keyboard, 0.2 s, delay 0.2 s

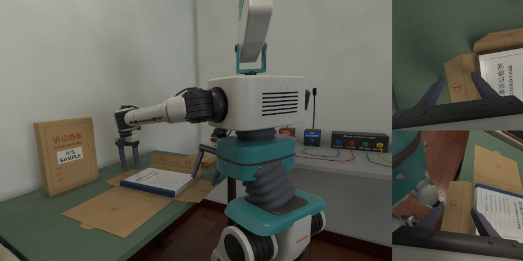R 20 359 880, -38 85 -36, -87 -20 46, 84. L -362 367 1107, 6 100 1, 88 -4 -48, 84. Base. Camera 407, -1 17 99, 100 3 0

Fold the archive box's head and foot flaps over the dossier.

R> a1 f10 w1 L> d3 f6 s2
